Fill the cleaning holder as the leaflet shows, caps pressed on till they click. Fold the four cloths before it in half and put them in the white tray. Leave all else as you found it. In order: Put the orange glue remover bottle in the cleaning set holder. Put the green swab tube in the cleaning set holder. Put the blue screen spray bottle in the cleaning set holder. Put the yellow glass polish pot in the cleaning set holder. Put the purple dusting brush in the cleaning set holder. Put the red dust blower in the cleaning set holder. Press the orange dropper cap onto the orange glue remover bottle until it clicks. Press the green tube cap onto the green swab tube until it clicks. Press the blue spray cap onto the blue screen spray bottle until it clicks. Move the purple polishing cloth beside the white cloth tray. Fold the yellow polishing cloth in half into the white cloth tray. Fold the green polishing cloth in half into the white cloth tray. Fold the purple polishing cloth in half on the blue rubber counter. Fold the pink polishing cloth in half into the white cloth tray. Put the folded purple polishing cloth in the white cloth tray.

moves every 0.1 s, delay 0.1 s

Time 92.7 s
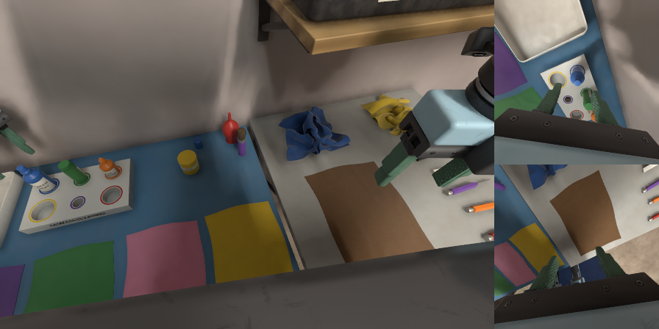C555 R560565288499600500600501499070e634529279 L387591316499600500538500593056e366542241 E492556

L536488500500515499500
L537497503500515499505
L539502505499516500500
L540501506499517500504
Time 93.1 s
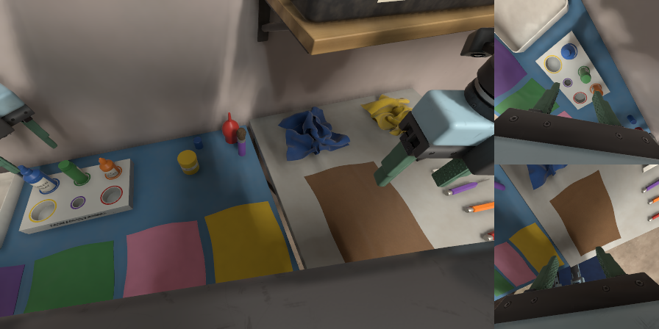C555 R560565288499600500600501499070e634529279 L402587316500600500557500582063e367540246 E492556

L542501507500517500500
L543501508500517500505
L544502509500516500500e518498528
L544502510500516499500e519497527
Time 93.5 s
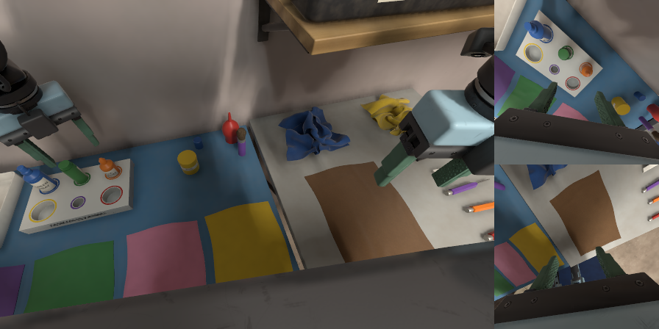C555 R560565288499600500600501499070e634529279 L421587319499600500577501564072e373541257 E492556

L544501510500515499500
L543502510500514500500
L543504512500513500500
L543505513500512500503
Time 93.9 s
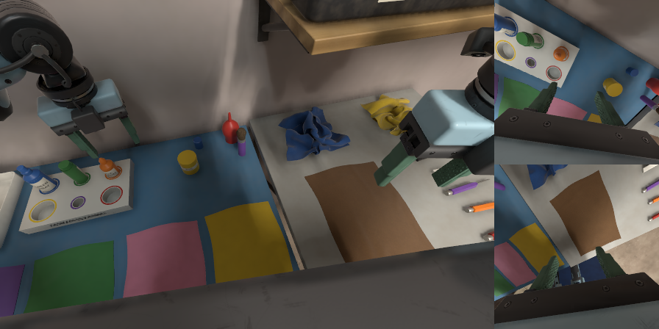C555 R560565288499600500600501499070e634529279 L440588323499600500589501546072e383541269 E492556

L544509515500511500500
L545513517500510499500
L540517516500508499500
L531519512501506500500
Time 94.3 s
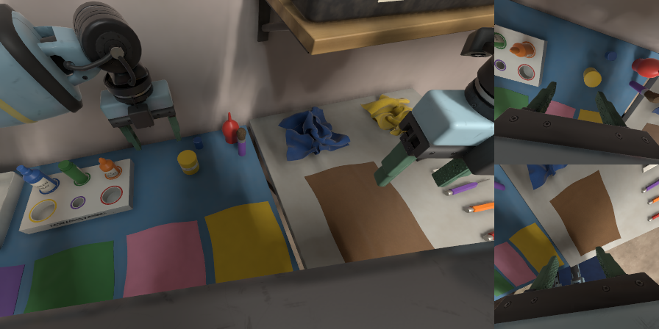C555 R560565288499600500600501499070e634529279 L460593330500600499595500531075e397543281 E492556

L519520507501504500500
L510520503
L504518502
L502515501
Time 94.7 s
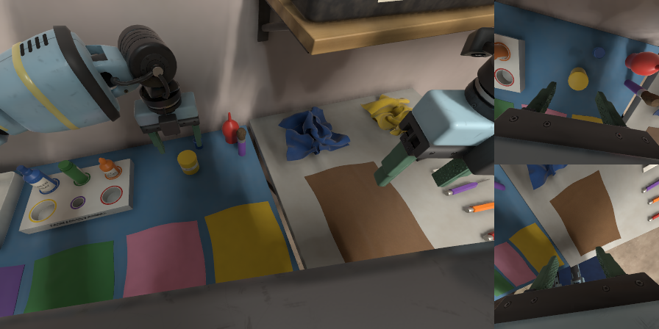C555 R560565288499600500600501499070e634529279 L467601332500600500597500526075e405547285 E492556

L500511500
L500507500
hold
hold
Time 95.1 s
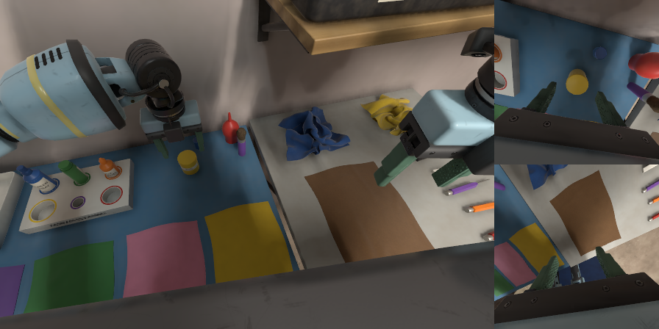C555 R560565288499600500600501499070e634529279 L467606332500600500596500526075e406550285 E492556

hold
L500502500
L500504500500500500497
L500508500
L500511500500500500497
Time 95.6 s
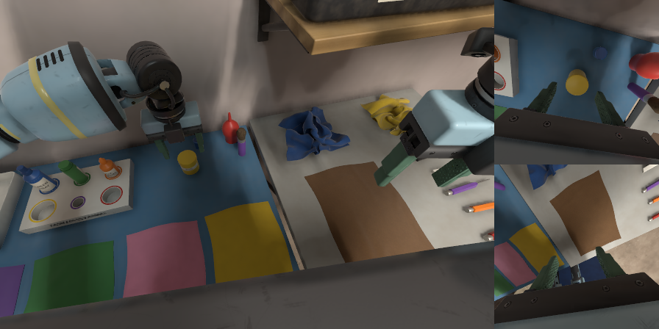C555 R560565288499600500600501499070e634529279 L467607332500600500596500526072e406550285 E492556

L500514500
L500516500
L500516500
L500513500
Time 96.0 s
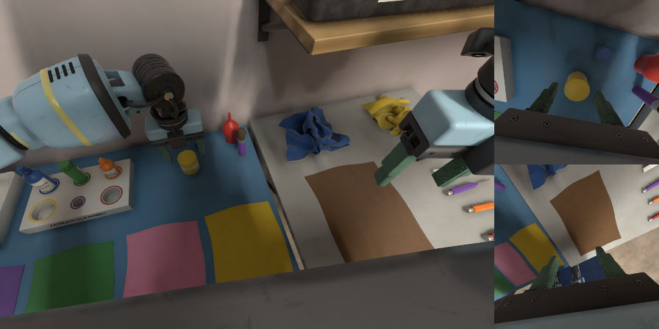C555 R560565288499600500600501499070e634529279 L467612333500600500596500526069e406553285 E492556

L500508500e501500501
L501505500500500500497
hold
hold
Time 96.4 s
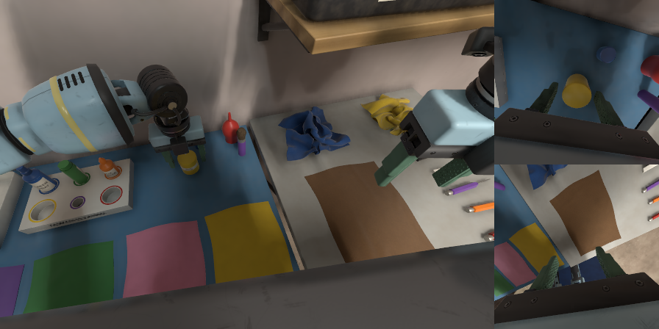C555 R560565288499600500600501499070e634529279 L468616332500600500596500526066e407554285 E492556

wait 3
L499500500500500500495
hold
L500500500500500500495
L501500500500500500495
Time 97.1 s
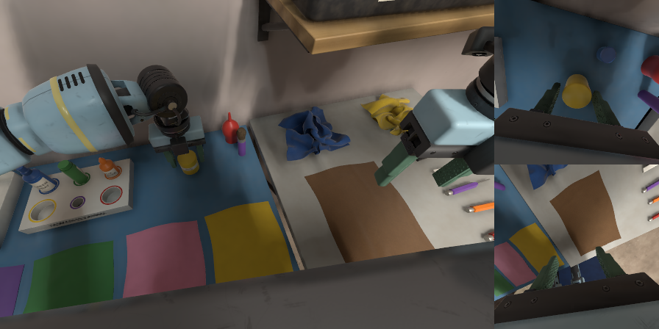C555 R560565288499600500600501499070e634529279 L467616332500600500596500526061e407554285 E492556

L500500500500500500495
L500500500500500500495
L500500500500500500495
L500500500500500500495
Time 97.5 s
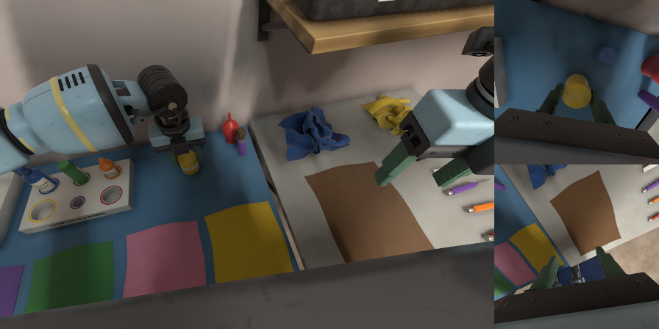C555 R560565288499600500600501499070e634529279 L468616332500600500596500526051e407554285 E492556

L500500500500500500495
hold
L500500500500500500495
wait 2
L500498500
L500494500
L500488499
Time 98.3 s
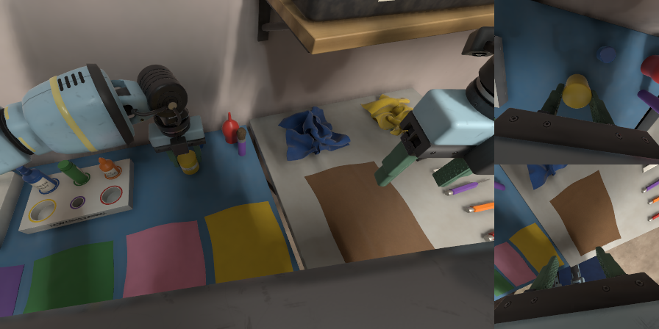C555 R560565288499600500600501499070e634529279 L468616332500600500596500526047e407554285 E492556

L499484498
L496483495500499500500
L491482490
L481482482500497500500
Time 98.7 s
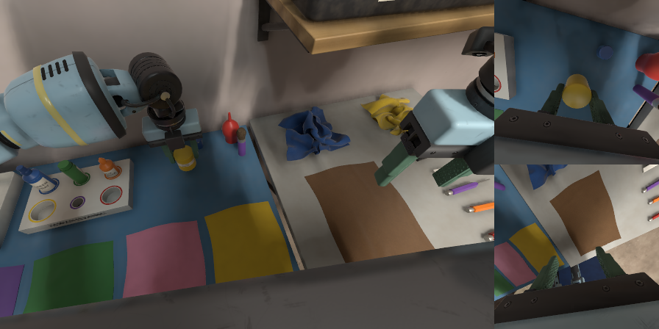C555 R560565288499600500600501499070e634529279 L467610331500600500596500527047e405551285 E492556

L471484474500495500500
L462487469499493500500
L458489470499492500500
L457493476500493500500
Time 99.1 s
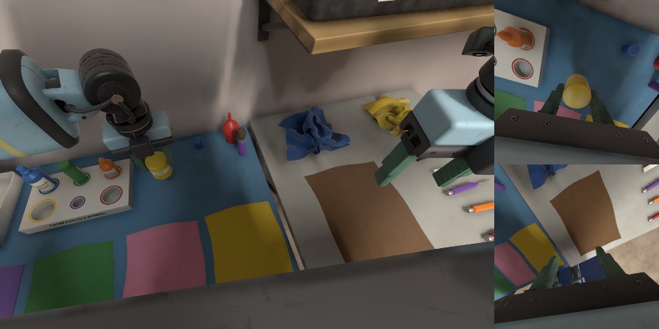C555 R560565288499600500600501499070e634529279 L453603319500600500594500535047e392548276 E492556

L456497481500493500500
L455500484499493500500
L454500486499493500500
L454500487500494500500e477494465
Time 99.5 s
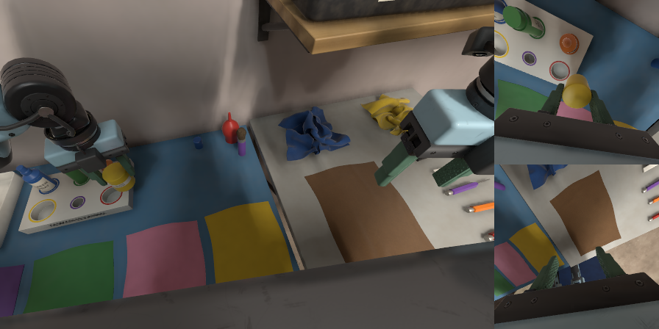C555 R560565288499600500600501499070e634529279 L433601312500600500590500545047e377547261 E492556

L453500487500493500500e479493464
L453500486500493501500
L453501486499494501500
L456501488499495500500
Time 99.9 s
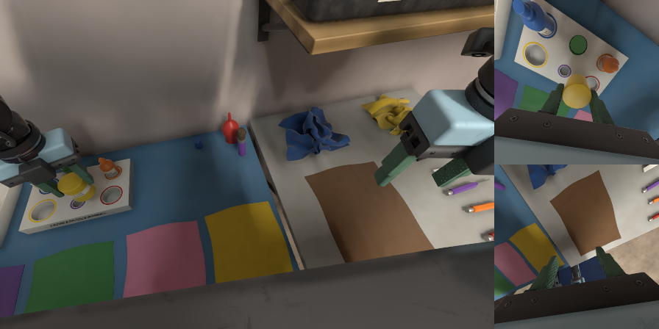C555 R560565288499600500600501499070e634529279 L412602306500600500585500553047e367545246 E492556

L459501489500496500500
L463502490
L468503492500499500500
L474507494
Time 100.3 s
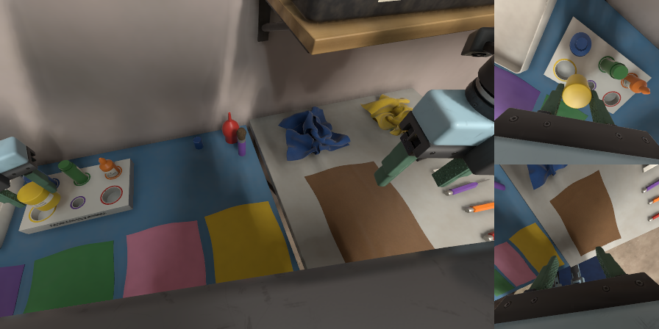C555 R560565288499600500600501499070e634529279 L395603302500600500582500557047e363544233 E492556

L480510496
L489511498
L496510500
L499508500
